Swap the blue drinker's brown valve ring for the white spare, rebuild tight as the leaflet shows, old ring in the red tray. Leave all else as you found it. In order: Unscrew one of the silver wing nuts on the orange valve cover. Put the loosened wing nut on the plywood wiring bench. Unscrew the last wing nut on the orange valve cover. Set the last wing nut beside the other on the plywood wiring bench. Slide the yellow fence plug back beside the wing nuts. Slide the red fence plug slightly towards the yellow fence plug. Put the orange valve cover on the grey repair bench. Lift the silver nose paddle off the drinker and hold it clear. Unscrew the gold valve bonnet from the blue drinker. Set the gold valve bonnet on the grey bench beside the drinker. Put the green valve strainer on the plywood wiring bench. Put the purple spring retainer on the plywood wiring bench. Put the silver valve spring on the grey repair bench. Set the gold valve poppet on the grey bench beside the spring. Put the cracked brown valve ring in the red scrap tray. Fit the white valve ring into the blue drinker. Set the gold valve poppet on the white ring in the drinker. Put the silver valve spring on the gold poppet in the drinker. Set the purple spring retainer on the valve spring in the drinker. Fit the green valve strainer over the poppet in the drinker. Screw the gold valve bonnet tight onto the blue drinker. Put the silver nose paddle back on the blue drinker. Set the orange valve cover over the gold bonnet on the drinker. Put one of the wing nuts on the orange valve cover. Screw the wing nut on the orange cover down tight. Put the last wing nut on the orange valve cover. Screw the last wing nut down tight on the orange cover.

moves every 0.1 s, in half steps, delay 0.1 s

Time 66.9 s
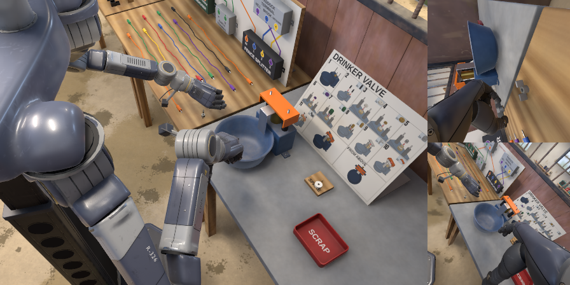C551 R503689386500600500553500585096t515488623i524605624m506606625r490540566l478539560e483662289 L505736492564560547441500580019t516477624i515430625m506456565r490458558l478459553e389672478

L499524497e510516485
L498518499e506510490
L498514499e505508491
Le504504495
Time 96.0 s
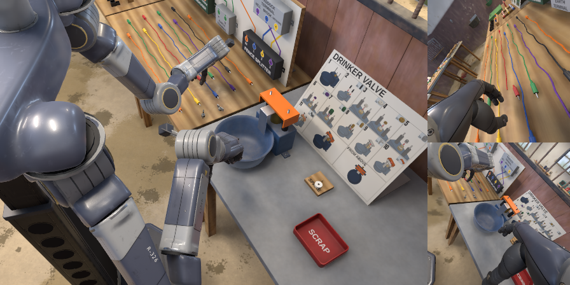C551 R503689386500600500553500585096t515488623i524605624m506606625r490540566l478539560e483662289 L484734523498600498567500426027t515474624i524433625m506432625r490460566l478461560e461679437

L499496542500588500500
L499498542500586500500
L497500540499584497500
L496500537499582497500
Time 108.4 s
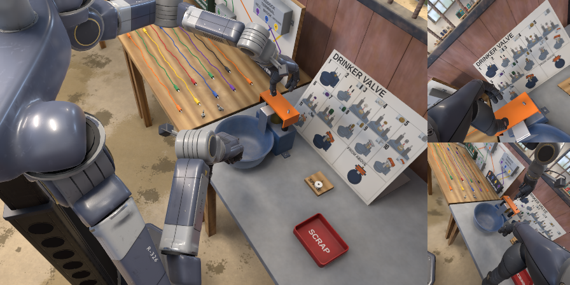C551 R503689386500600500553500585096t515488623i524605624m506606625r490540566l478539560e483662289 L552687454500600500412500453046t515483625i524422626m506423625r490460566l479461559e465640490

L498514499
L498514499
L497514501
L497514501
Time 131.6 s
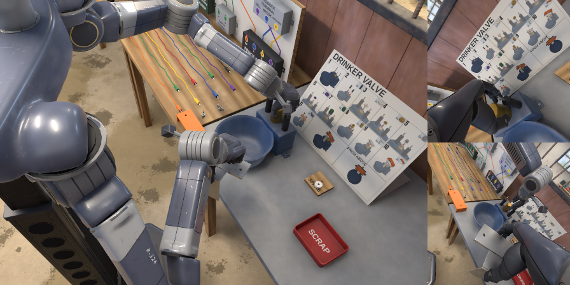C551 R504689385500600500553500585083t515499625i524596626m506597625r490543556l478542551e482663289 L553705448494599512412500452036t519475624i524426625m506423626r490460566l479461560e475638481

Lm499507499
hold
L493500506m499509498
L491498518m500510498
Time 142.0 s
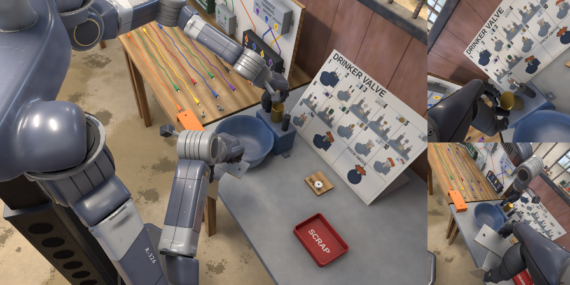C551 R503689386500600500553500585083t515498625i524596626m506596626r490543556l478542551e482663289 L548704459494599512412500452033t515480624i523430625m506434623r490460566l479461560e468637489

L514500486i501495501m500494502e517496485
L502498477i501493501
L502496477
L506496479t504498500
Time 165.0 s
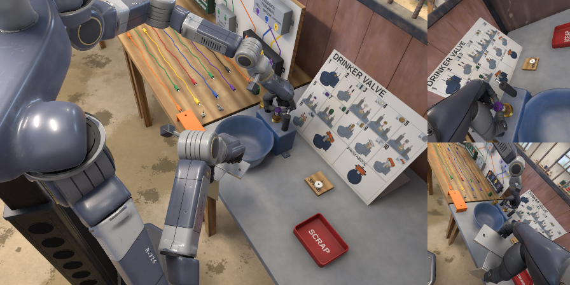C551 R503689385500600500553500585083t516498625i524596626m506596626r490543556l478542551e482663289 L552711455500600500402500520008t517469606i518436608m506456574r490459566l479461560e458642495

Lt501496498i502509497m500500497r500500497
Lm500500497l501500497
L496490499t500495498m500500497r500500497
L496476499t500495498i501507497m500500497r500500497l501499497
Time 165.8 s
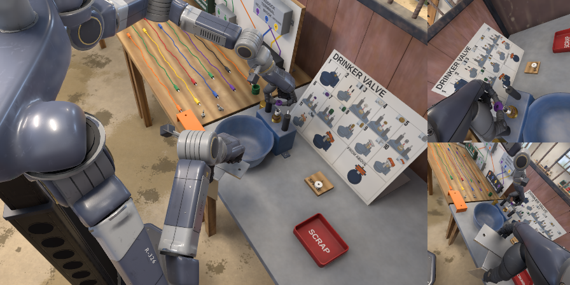C551 R503689385500600500553500585083t516498625i524596626m506596626r490543556l478542551e482663289 L552702455500600500402500520006t518469606i519439608m506456567r490460560l479460554e458638497

L457470571e441490535
Rt501539498 L447488587m500500497r499499498l500499498e429498534
L443502592e426504529
L443506592e427508523
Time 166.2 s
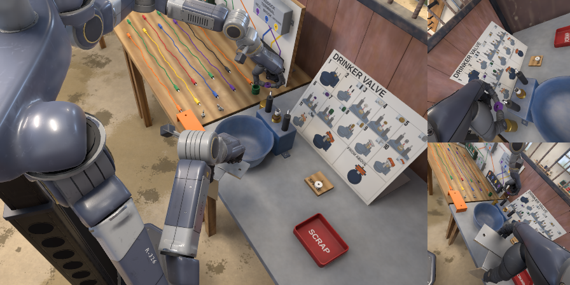C551 R503689386500600500553500585083t516498625i524596626m506596626r490543556l478542551e482663289 L542697471500600500402500520006t518469606i519439608m506456564r490459557l479459552e446635504

L444514588m500499499r500499499l500499499e431512516
L448528585e439520508
L453550576e451532498
L461572562e468544490
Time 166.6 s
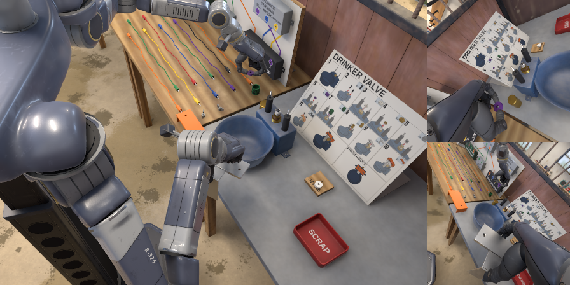C551 R503689386500600500553500585083t516498625i524596626m506596626r490543556l478542551e482664289 L530702491500600500402500520007t518469606i519439608m506455563r490458556l478458551e430638507

L473588543e483550483
Rt500539498 L482600525e500554478
L492604510e511556472
L497602501e519556469
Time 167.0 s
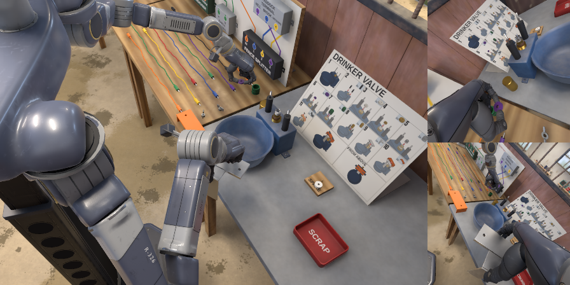C551 R503689386500600500553500585083t516498625i524596626m506596626r490543556l478542551e482663289 L525723500500600500402500520007t518469606i519439608m506455563r490458556l478458551e425649504

L497592497e521550467
L497576497e520540471
L498554499
L498536499
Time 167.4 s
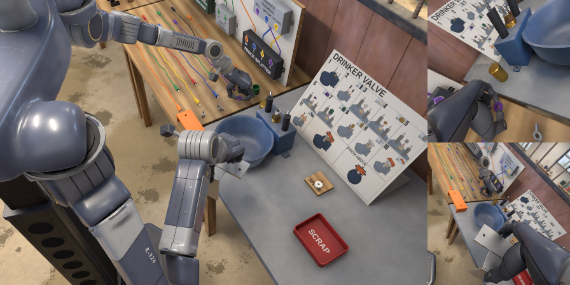C551 R503689386500600500553500585083t515498625i524596626m506596626r490543556l478542551e482663289 L525742499500600500402500520007t518469606i519439608m506455563r490458556l478458551e429660497

L499522497
L498516499
L498512499
L499504497
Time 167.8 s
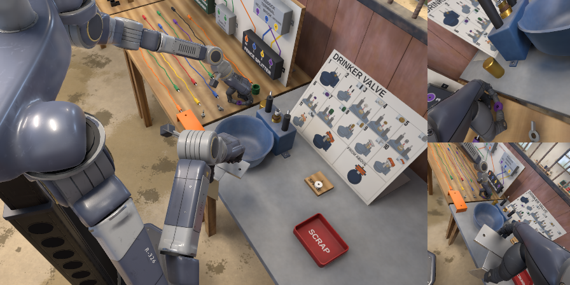C551 R503689386500600500553500585083t515498625i524596626m506596626r490543556l478542551e482663289 L525748500500600500402500520007t518469606i519439608m506455563r490458556l478458551e431663494

hold
hold
Lt500498499i500504499
L498498499t500499500i500501500
Lt500502500i500499500
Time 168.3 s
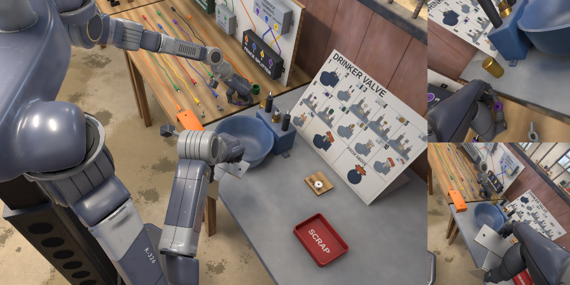C551 R503689386500600500553500585083t515498625i524596626m506596626r490543556l478542551e482663289 L525748499500600500402500520007t518469607i518439608m506455563r490458556l478458551e431664494

L498494499t500503500i500497500
L498482499t500505501i500496500
L498464499t499507499i499492499m500501503r500501502l500501501
L499444497t499505500m500501507r500503503l501503503e491468524
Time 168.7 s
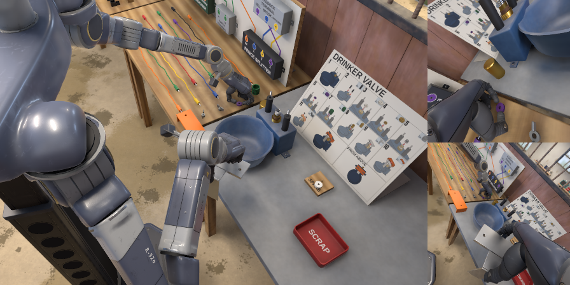C551 R503689386500600500553500585083t515498625i524596626m506596626r490543556l478542551e482663289 L525745500500600500402500520013t518473607i518435608m506455563r490458556l478458551e430663495

L499426497m500501509r500501506l501502505e488458530
L498408499r500501504l500501503e485452533
L499398497m500500505r500500503l500500502e485448533
L503394493r500500502l500500502e490444531
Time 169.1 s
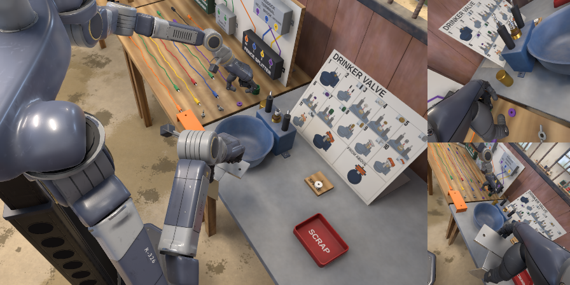C551 R503689386500600500553500585083t515498625i524596626m506596626r490543556l478542551e482663289 L525728500500600500402500520019t517477607i517429607m506457572r490460562l478461555e427654501

L507394483r500500502e499444525
L518402466r500500502e516446519
L529414447r500500502l501500502e532452512
L541434428r500500502e545462505
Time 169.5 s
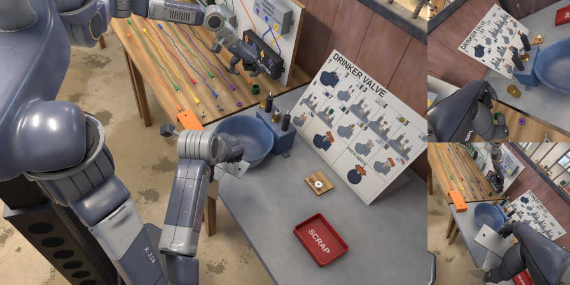C551 R503689386500600500553500585083t515498625i524596626m506596626r490543556l478542551e482663289 L528706494500600500402500520019t517477607i517429607m506457574r490460564l478461557e426642507

L548454416r500500502e562472496
L551474408l500500501e569482488
L551488406l500500501e574492480
L551494406i500501500e577492474
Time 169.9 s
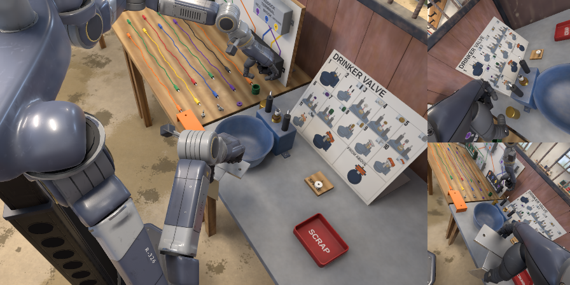C551 R503689386500600500553500585083t515498625i524596626m506596626r490543556l478542551e482663289 L539698476500600500402500520019t517477607i517429607m506457574r490460566l479461559e438635506

L551498408e577496468
L545514419e568506464
L536534435
L518552464
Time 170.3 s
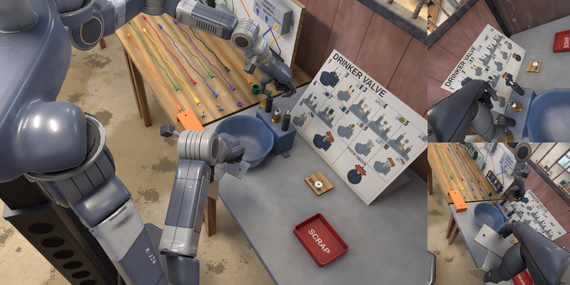C551 R503689385500600500553500585083t515498625i524596626m506596626r490543556l478542551e482664289 L550700458500600500402500520019t517477607i517430607m506457574r490460566l479461559e454635500

L502558488
L496544500
L497528501
L498520499
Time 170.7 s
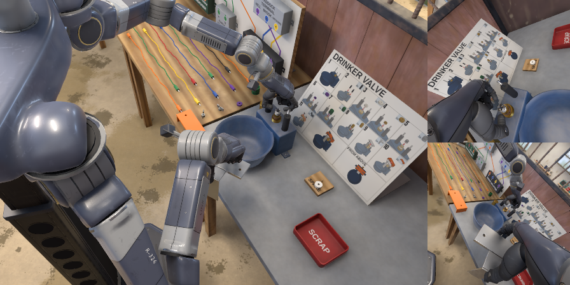C551 R503689386500600500553500585083t515498625i524596626m506596626r490543556l478542551e482663289 L552710455500600500402500520019t517477607i517430607m506457574r490460566l479461559e458641495

L496516499e504504495
L498508499
L498502499
hold
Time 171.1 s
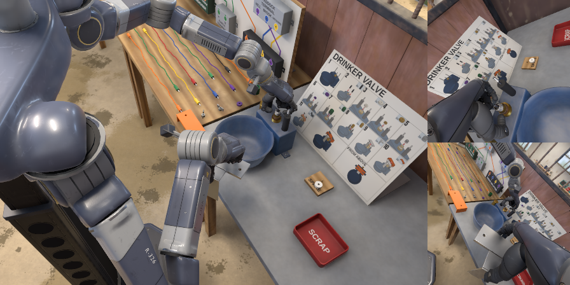C551 R503689385500600500553500585083t515498625i524596626m506596626r490543556l478542551e482663289 L552714455500600500402500520019t517477607i517430607m506457574r490460566l479461559e458642494

hold
Lt500496499i500504500
Lt500495499
Li500505500
Li500505500
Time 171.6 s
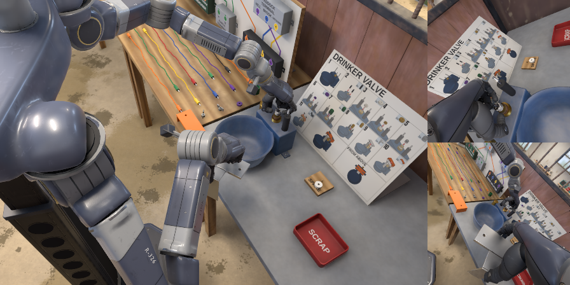C551 R503689385500600500553500585083t515498625i524596626m506596626r490543556l478542551e482663289 L552714455500600500402500520015t517474606i517433607m506457574r490460566l479461559e458642494

Lt500498500
Li501505500
Lt501497500i501505500
Lt501497500i501505500
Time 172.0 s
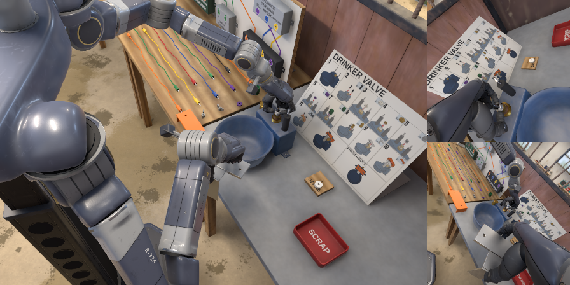C551 R503689385500600500553500585083t515498625i524596626m506596626r490543556l478542551e482663289 L552714455500600500402500520009t517471606i518437608m506457574r490460566l479461559e458642494

Lt500496500i500505500
Lt500500499i500501499
Lt500498499i500503498m500500499r500500498l500500499
Lt500495497i501505496m500500497r500500497l501500497
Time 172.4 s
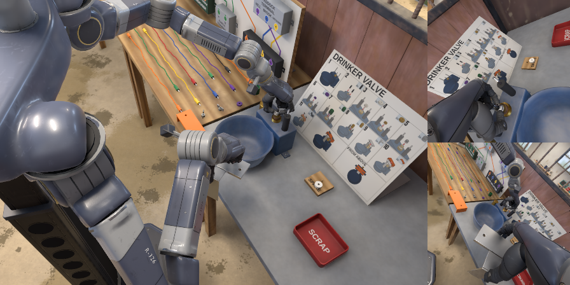C551 R503689385500600500553500585083t515498625i524596626m506596626r490543556l478542551e482663289 L552713455500600500402500520006t517470607i518441608m506457574r490460566l479461559e458642494

L498496499i501505497
L498484499t500494498i501507497m500500497r500500497
L498472499m500500497r500500497l501500498
Rt502539498 L498468499m500500497l500500498
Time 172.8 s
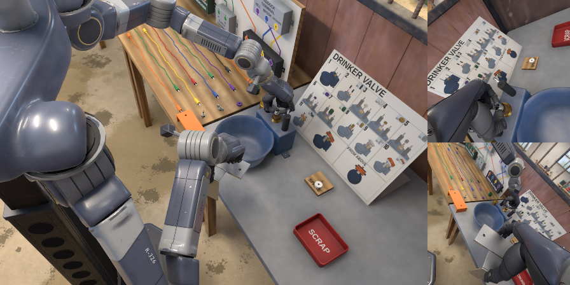C551 R503689385500600500553500585083t515498625i524596626m506596626r490543556l478542551e482663289 L552712455500600500402500520004t518468606i518440608m506457571r490460563l479461557e458642495

L496466500m500500497r500500497l500500498
L496458499m500500497r500500497l500500498
L493450502e500470511
L470450510500490500500m500500497r500499498l500499498
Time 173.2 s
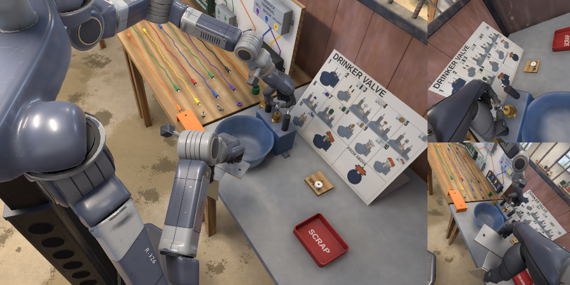C551 R503689385500600500553500585083t515498625i524596626m506596626r490543556l478542551e482663289 L552705455500600500402500520004t517468606i518440608m506457567r490460560l479461554e458639496

L443456521500480500500
L418474528500472500500
L403494535500466500500m500499498r499499499l500499499
L398506535500464500500e417518526
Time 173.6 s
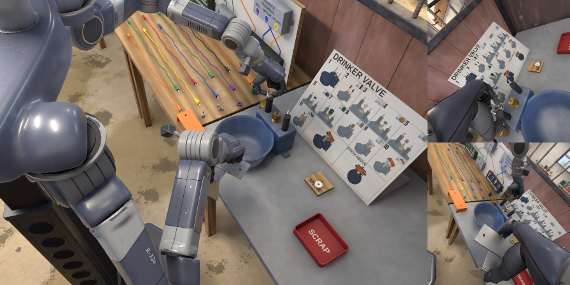C551 R503689385500600500553500585083t515498625i524596626m506596626r490543556l478542551e482664289 L541696459500600500400500507004t517468606i518440608m506457564r491459558l479460552e448634503

L400512536499462502500e417520519
L403526533499458502500m500499500r500499499l500499499e422532508
L409544531499458502500e426544497
L426566525500472500500e433548489
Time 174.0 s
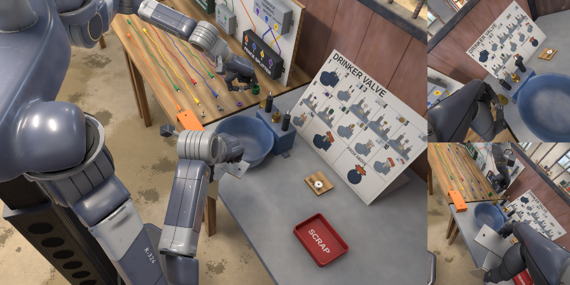C551 R503689386500600500553500585083t515498625i524596626m506596626r490543556l478542551e482664289 L519699467501600500403500477005t517468606i518440608m506455563r490459557l478459551e429640507

L443584519502486501500e444546485
L463596511e465546480
L481604504e482548476
L494604500
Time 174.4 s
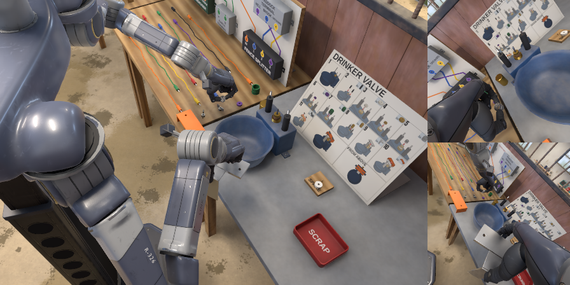C551 R503689386500600500553500585083t515498625i524596626m506596626r490543556l478542551e482663289 L507716471501600500407501463005t517468606i518440608m506455563r490458556l478458551e416650504

L496598499
L496582499
L496564499
L498542499
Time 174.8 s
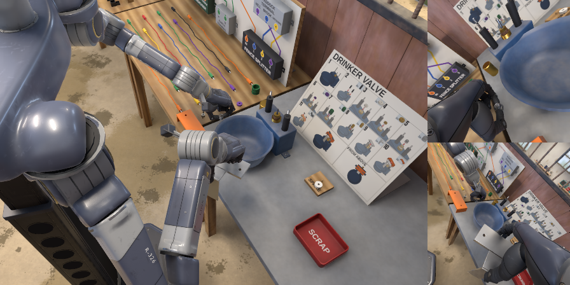C551 R503689386500600500553500585083t515498625i524596626m506596626r490543556l478542551e482663289 L506738471500600500407500464005t517468606i518440608m506455563r490458556l478458551e415661497

L498528499
L498520499
L498514499e507502498
L499508497e508500501
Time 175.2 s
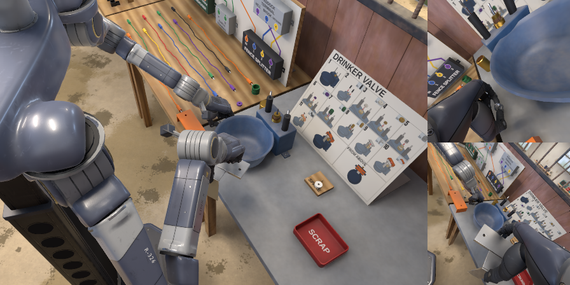C551 R503689386500600500553500585083t515498625i524596626m506596626r490543556l478542551e482663289 L506746471500600500407500464005t517468606i518440608m506455563r490458556l478458551e415665494

Le504500501
hold
hold
Lt500497498i501506497r500499500
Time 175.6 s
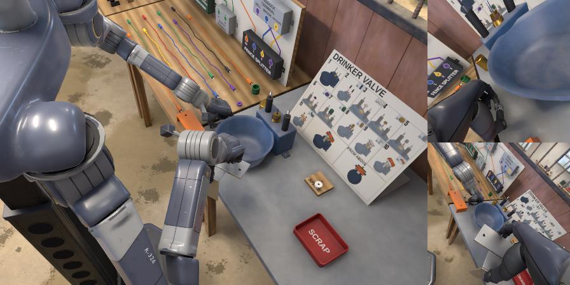C551 R503689386500600500553500585083t515498625i524596626m506596626r490543556l478542551e482663289 L506747471500600500407500464005t517468606i518440608m506455563r490458556l478458551e416665494

L498496499t500499499i500502499
Lt500501500i500499500r500501500
L499494502t500503500i500498500r500501500
L499482502t500504502i500497500
L498466499t500505501i500496500
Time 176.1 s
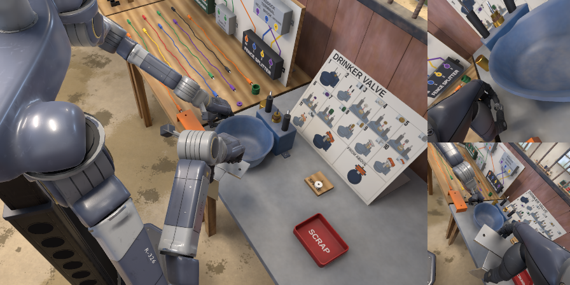C551 R503689386500600500553500585083t515498625i524596626m506596626r490543556l478542551e482663289 L506746471500600500407500464008t517470607i518438608m506455563r490458556l478458551e416664495

L498446499t500507501i499491500m500501505r500500503l500502504
L498428499t500505500i499493499m500502507r500501504l500501503
L498410499t499502499m500502507r500501508l501502506
L501400498m500500506l500500503e507448533
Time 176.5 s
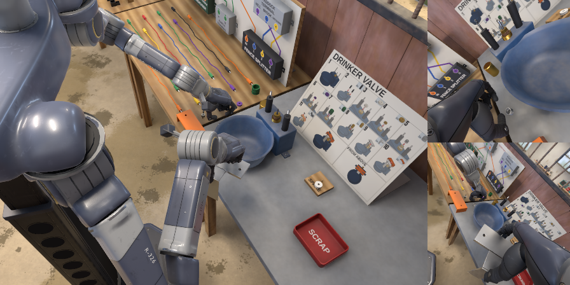C551 R503689386500600500553500585083t515498625i524596626m506596626r490543556l478542551e482663289 L506733471500600500407500463018t517477608i517430608m506456568r490459560l478460554e415659498

L506396496m500500505l500500503e518444531
L516396491500502500500r500500502l500500502e528448526
L536404484500508500500e545452522
L556418477499516502500r500500501e566450517
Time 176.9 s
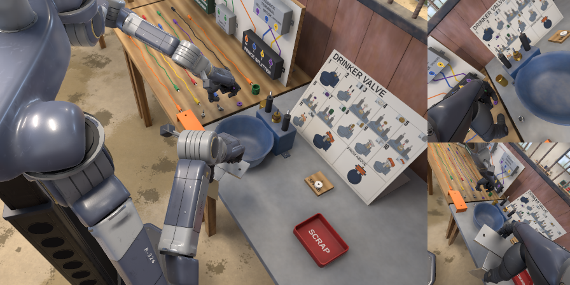C551 R503689386500600500553500585083t515498625i524596626m506596626r490543556l478542551e482663289 L509710470501600500406501465018t517476607i517430608m506457574r490460565l478460558e418648504

L574438471499530502500l501500501e578450509
L586458467500540500500e581452501
L594476463499540497500
L598488463499538497500l500501501
